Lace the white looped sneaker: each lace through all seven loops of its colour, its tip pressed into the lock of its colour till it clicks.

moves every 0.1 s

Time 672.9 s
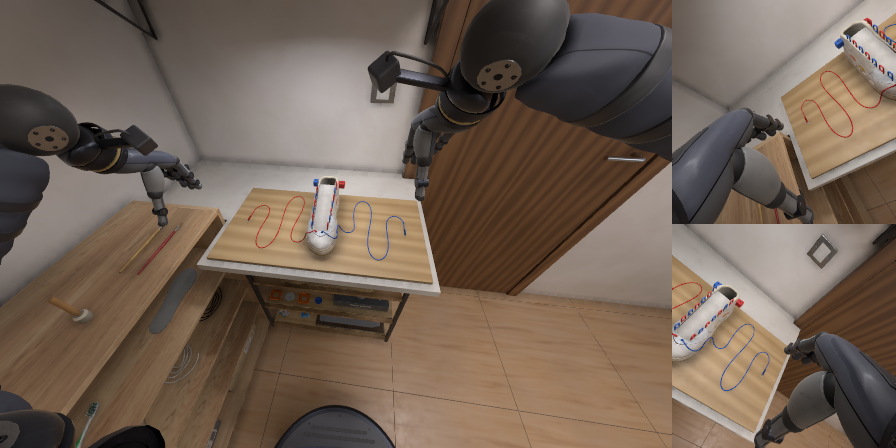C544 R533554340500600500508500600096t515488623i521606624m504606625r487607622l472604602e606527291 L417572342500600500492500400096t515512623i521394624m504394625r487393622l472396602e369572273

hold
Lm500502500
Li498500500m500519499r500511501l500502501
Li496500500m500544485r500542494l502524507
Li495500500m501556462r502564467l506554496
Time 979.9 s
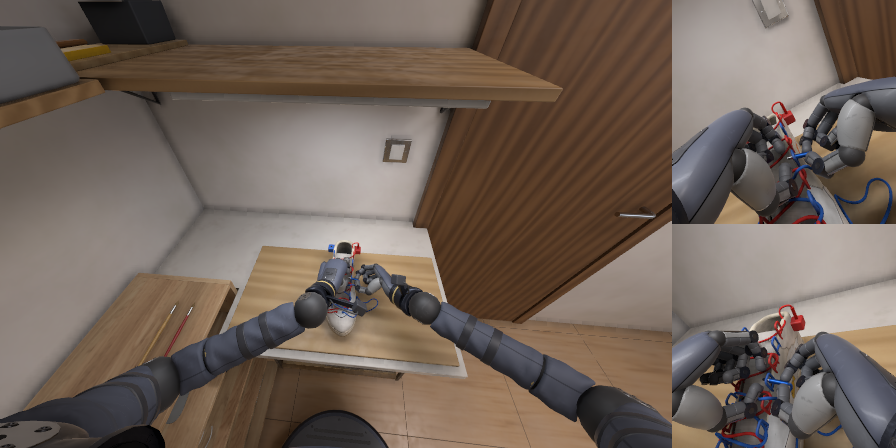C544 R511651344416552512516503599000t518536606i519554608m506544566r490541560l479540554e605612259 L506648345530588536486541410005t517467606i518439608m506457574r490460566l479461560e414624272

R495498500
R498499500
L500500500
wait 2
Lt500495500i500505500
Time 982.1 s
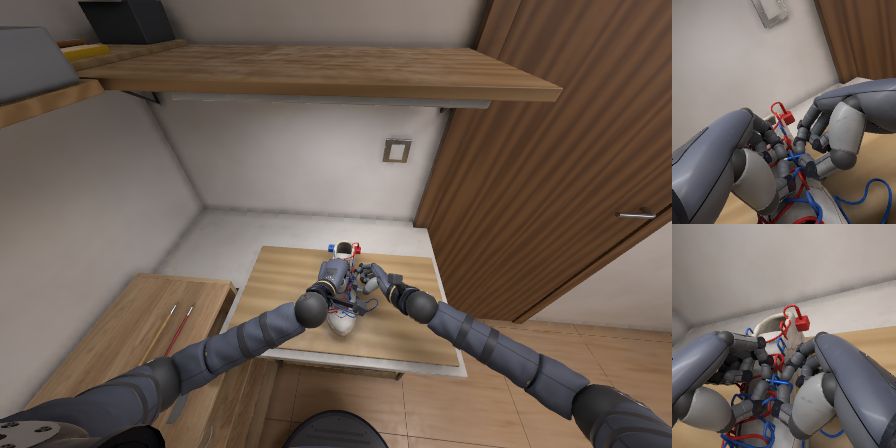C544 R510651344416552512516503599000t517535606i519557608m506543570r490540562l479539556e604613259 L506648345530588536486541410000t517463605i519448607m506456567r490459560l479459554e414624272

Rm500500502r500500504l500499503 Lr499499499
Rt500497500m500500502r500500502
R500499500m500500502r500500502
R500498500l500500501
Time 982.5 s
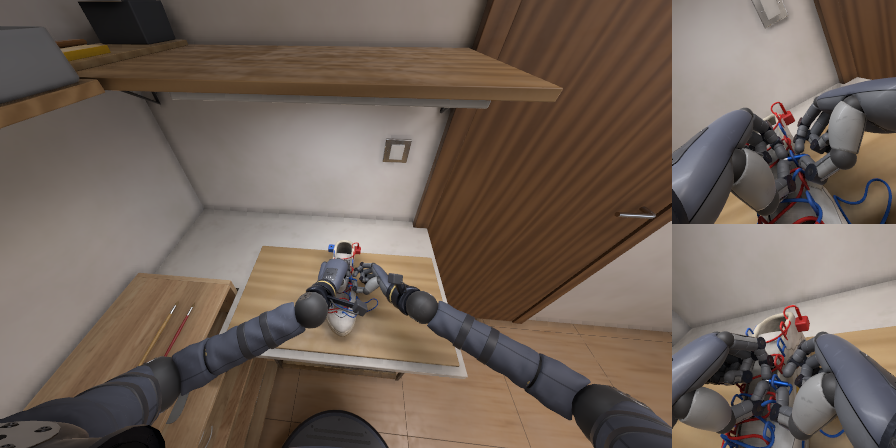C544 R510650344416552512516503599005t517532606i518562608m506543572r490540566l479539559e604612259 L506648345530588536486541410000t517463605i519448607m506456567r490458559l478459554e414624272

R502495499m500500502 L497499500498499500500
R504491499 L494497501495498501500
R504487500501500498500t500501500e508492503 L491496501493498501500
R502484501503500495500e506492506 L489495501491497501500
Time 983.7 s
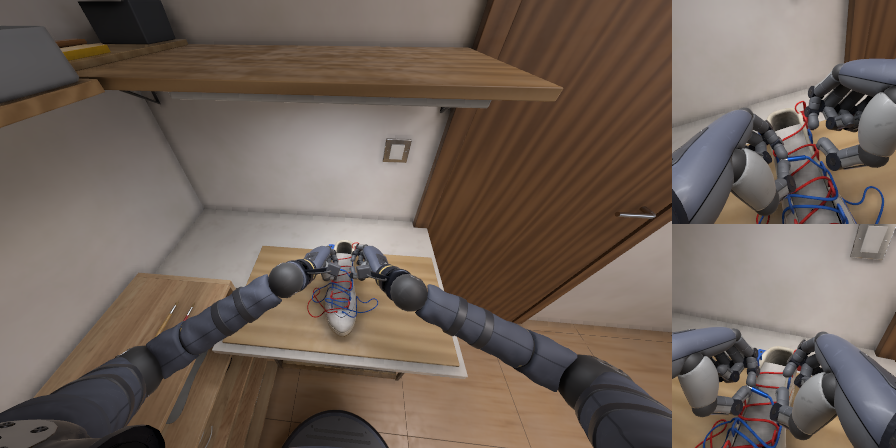C544 R508635347447580527513476596005t517533606i518562608m506543574r490540566l479539559e602609269 L498640347549586511496515401000t517463605i519448607m506456567r490458559l478459554e406618275

R494499502506500486500 L499498505492500482500
R495499503506500486500 L499500505492500483500
R495499502506501486500e488500512 L499501504492500483500
R495499502507501486500 L499501504492500482500
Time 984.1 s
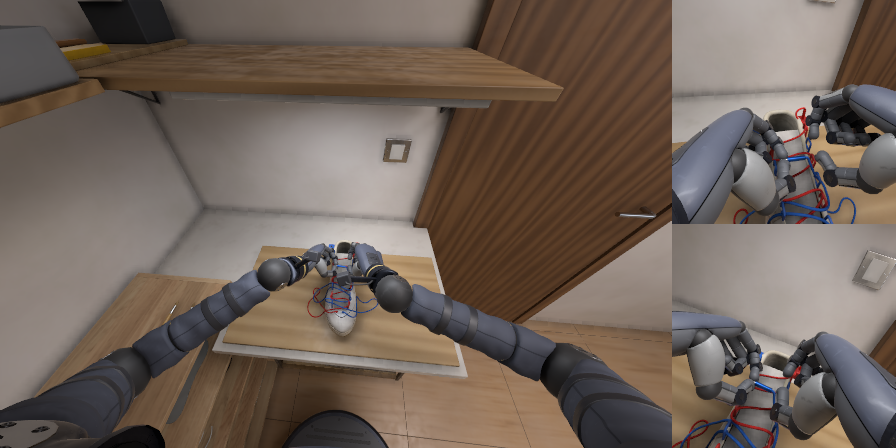C544 R507635348465587535507465593005t517533606i518562608m506543574r490540566l479539559e597610274 L499640349570571502499504400000t517463605i519448607m506456567r490458559l478459554e402617274

R495499502506500487500 L499501503493500484500
R496500502504500490500 L499501503495500488500
R498499502503500493500 L499500502497500492500
R499500500
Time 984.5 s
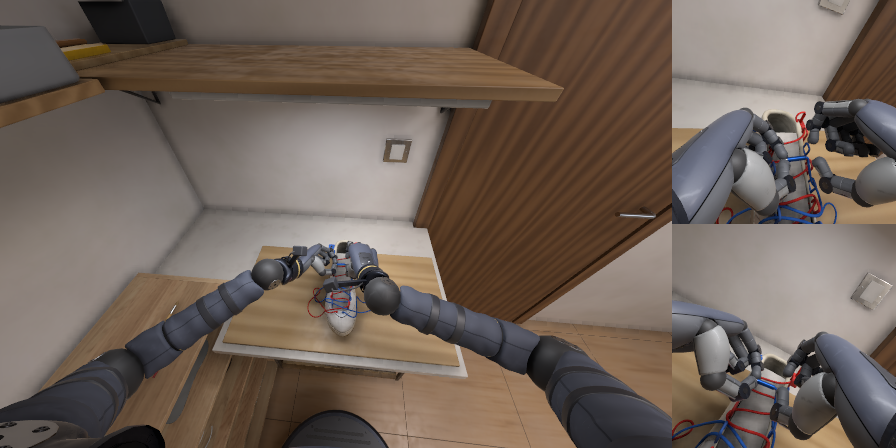C544 R506635350477588540502459591005t517533606i518562608m506543574r490540566l479539559e593610277 L499640350581559498499498400000t517463605i519448607m506456567r490458559l478459554e400615273

hold
hold
hold
hold
R499501500500501502500
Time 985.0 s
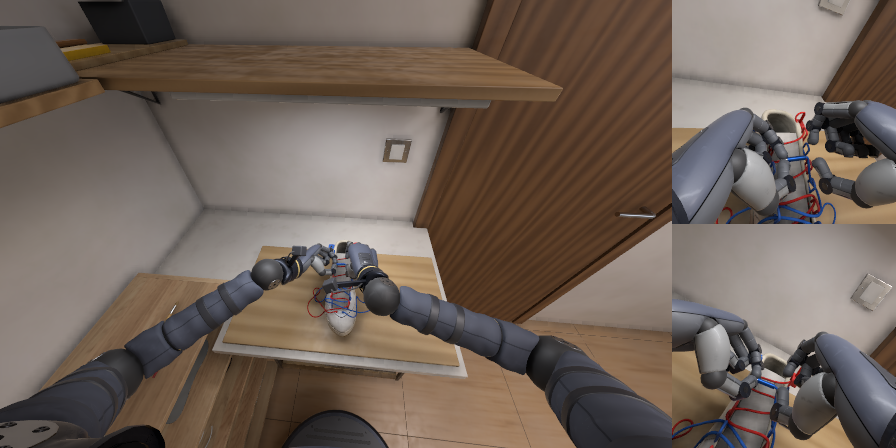C544 R506635349477588540502459591005t517533606i518562608m506543574r490540566l479539559e593610277 L499640350580559498499498400000t517463605i519448607m506456567r490458559l478459554e399615273

R498502501500501504500
R497504501500500506500
R497506501500500508500
R496507501501501509500
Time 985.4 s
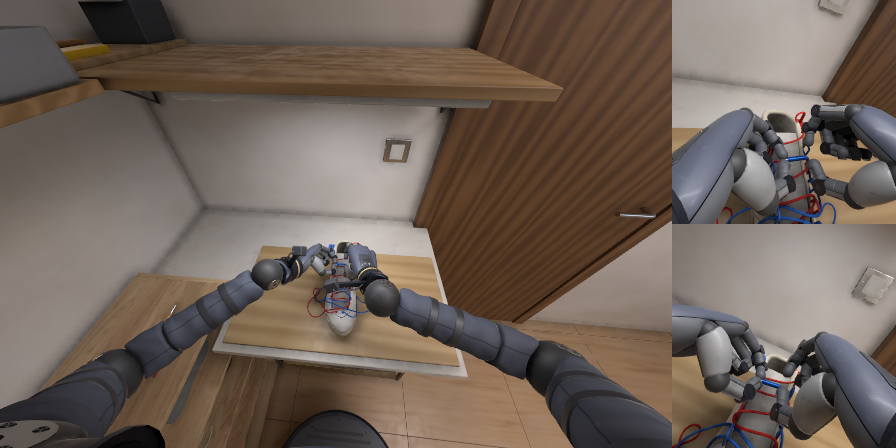C544 R505637350470586540506459591005t517533606i518562608m506543574r490540566l479539559e592612275 L499640350580559498499498400000t517463605i519448607m506456567r490458559l478459554e399615273

R496506502501501509500
R496505501501500508500e500504495
R497503501501500505500
R499502500500500503500 L500500500
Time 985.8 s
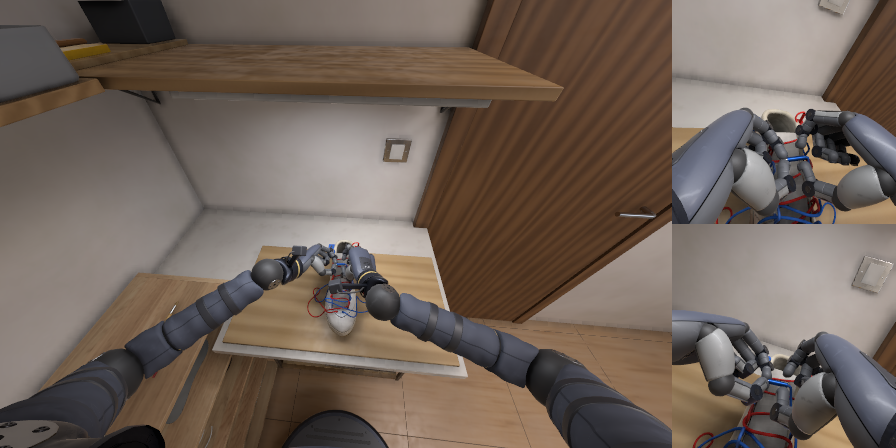C544 R503639351461582542511459590005t517533606i518562608m506543574r490540566l479539559e592614273 L499639350580559498499498400000t517463605i519448607m506456567r490458559l478459554e399615273

hold
hold
hold
Rt500504500i500495500
hold
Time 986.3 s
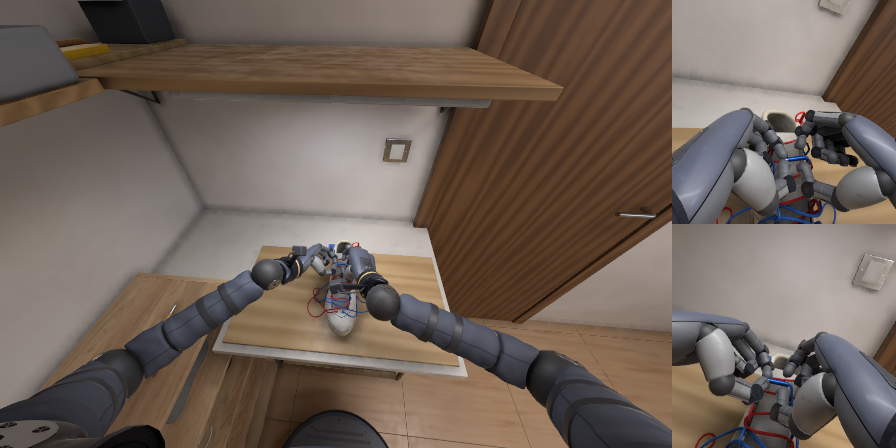C544 R503639350460582542512459591004t517533606i518561608m507543574r490540566l479539559e592614272 L499640350580559498499498400000t517463605i519448607m506456567r490458559l478459554e399615273

Ri500495500
Rt500502500i501495500
Rt500497500i501495500
Ri501495500
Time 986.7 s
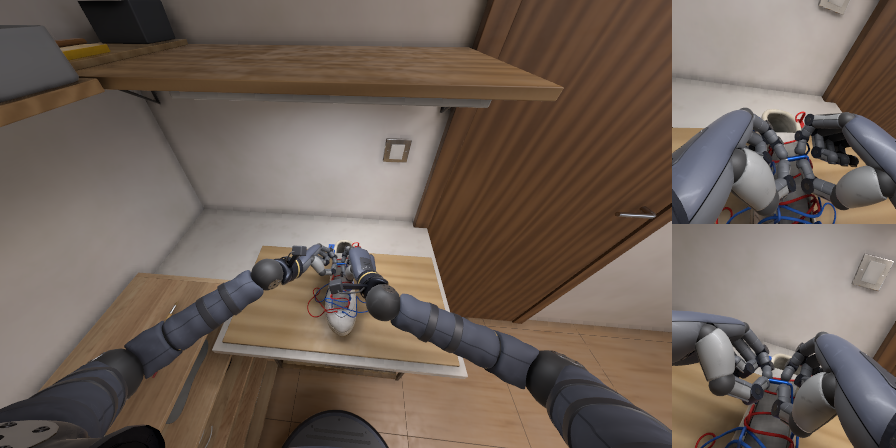C544 R503639350460582542512459591000t517536606i519555608m507543574r490540566l479539559e592614272 L499640350580559498499498400000t517463605i519448607m506456567r490458559l478459554e399615273

Rt500499499i500499499r500500499
Rt500503499i500499498m500500498r500500497l501501498
Rm500500497
Rt500504499i500498499r500500497l501500497
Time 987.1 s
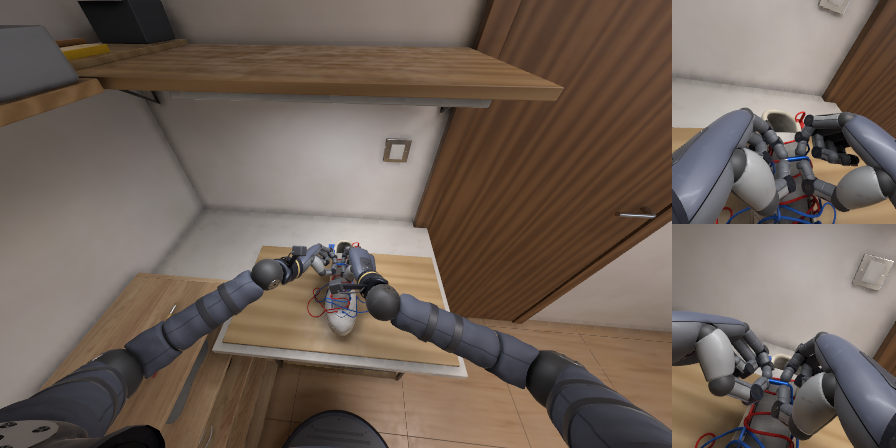C544 R503639350460582542512459591000t517535606i519554607m507543572r490540564l479539558e592614272 L499640350580559498499498400000t517463605i519448607m506456567r490458559l478459554e399615273

Rm500500497r500500497l500500498
Ri501497499m500500497l500500498
Rt501502499m500500497r500500497l500501498
Rm500500497r500501498 Lt500499500i500501500
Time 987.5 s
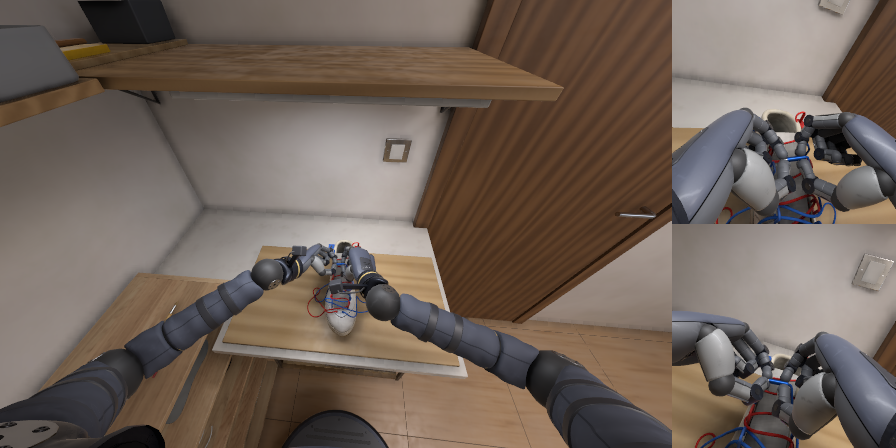C544 R503639350460582542512459591000t517536606i519553608m507543569r491540561l479540555e592614272 L499640350580559498499498400000t517463605i519448607m506456567r490458559l478459554e399615273

Rm500501498l500501498 Lt501500500i500500501
Rt500503499i500497499r499501499 Lt500502500i500498500
Lt500503500i500497499
Lt500504500i500496499
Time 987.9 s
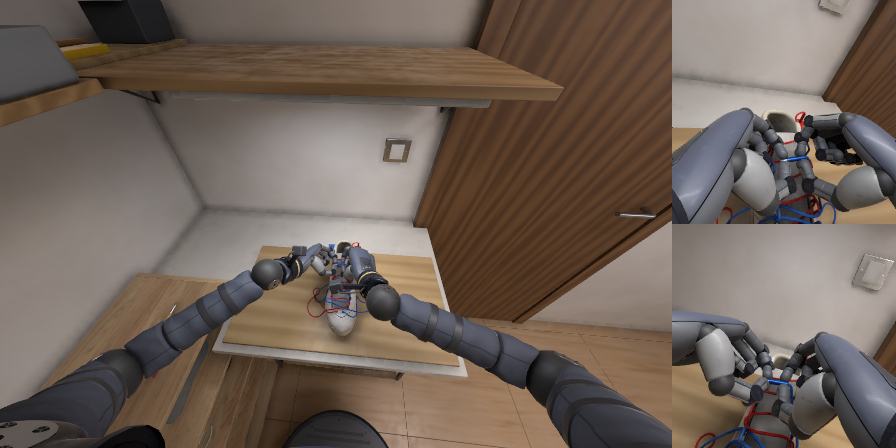C544 R503639350460582542512459591000t517536606i519553608m507544567r490541559l479541553e592614272 L499640350580559498499498400000t517465605i519446607m506456567r490458559l478459554e399615273

Lt500504500i499494500m500500501r500500501l500500501
Lt500501501i499494501m500501503r500500502l500501502
Lm500500505l500501504
L499500500m500500502r500500502
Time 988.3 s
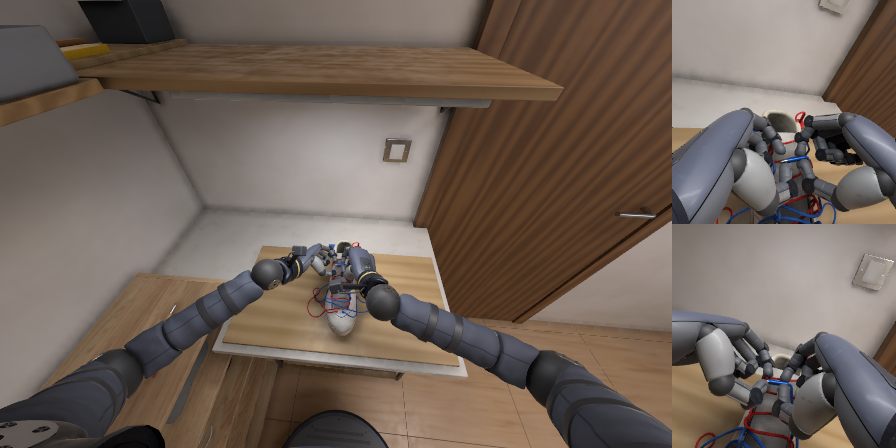C544 R503639350460582542512459591000t517536606i519553608m507544567r490541559l478541553e592614272 L499640350580559498499498400004t517468606i518440607m506457570r490459561l478460556e399615273

L498500500m500500502r500500502l501501503
R500501500500500499500 L494501500m500500502r500500502l501501502
R500502501500500497500 L491502501r500500502l501500501
R500505501500500494500 L489505502499500500500m500500502r500500502l500500501
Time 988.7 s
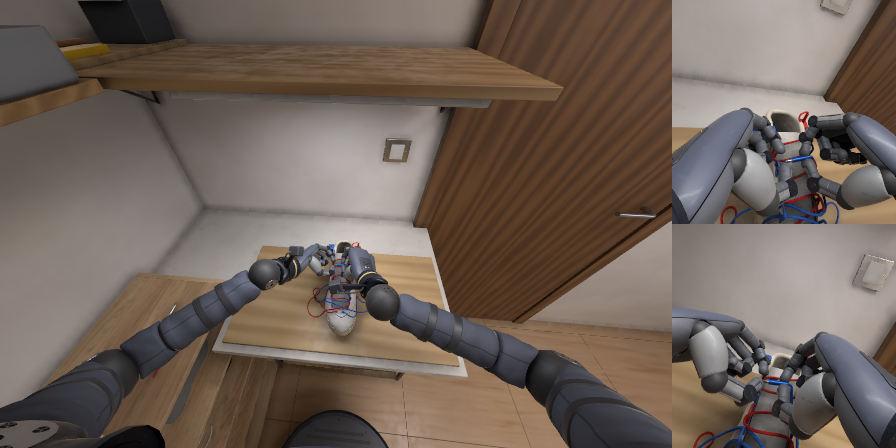C544 R503639351461582542511459591000t517536606i519553608m507544567r490541559l478541553e592614273 L497640350580559498499498400004t517467606i518439608m506457572r490459563l479461559e398614273

R500509502500500490500 L491510503m500500502
R500511502499500489500 L494514503
R500509502499499491500 L498515502r500501501
R501507501500499493500 L500513500
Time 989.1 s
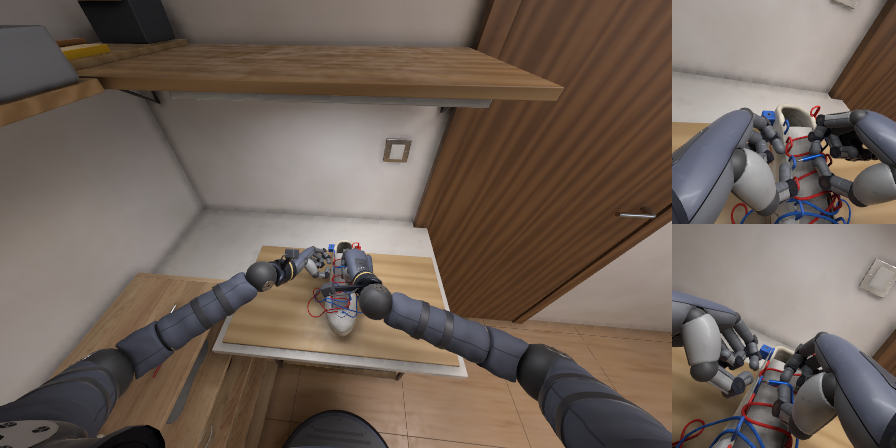C544 R503643351473587541505459591000t517536606i519553608m507544567r490541559l478541553e590614275 L494645351580559497499497400004t517467606i518439608m506457574r490459565l478461559e397614272

L501510500r500501501
L501506500
Lr500500501
hold
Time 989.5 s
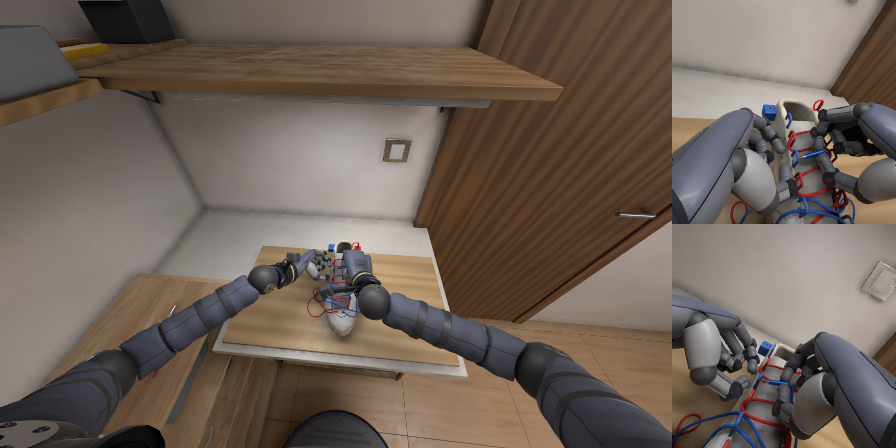C544 R504644351476588541503458591000t517536606i519553608m507544567r490541559l478541553e589613276 L494648351580559497499497400004t517467606i518439608m506457574r490460566l478461559e397614272

hold
R499500500500501502500
R498501500501503504500 L500500499500500499500
R496502500501503505500
R494503500501502504500 L500500500
